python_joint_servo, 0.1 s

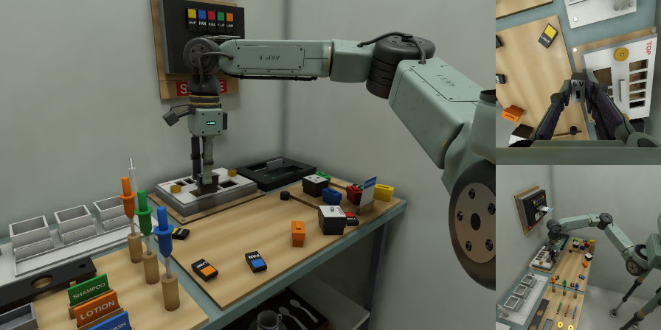R joints 41 109 -88 92 -69 89 -33, 758 73 109, 1 5 -100, 99 -11 0, 23. Torso joints 614. Base. Camera 174 327 343, 80 -50 -32, -54 -84 -1
arm.servo_j([0.722, 1.907, -1.532, 1.599, -1.204, 1.552, -0.572])
arm.gripper.move(0.023)
torso.move(0.614)
base.move(0.000, 0.000, 0.000)

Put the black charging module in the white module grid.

arm.servo_j([0.723, 1.903, -1.543, 1.545, -1.235, 1.544, -0.183])
arm.gripper.move(0.015)
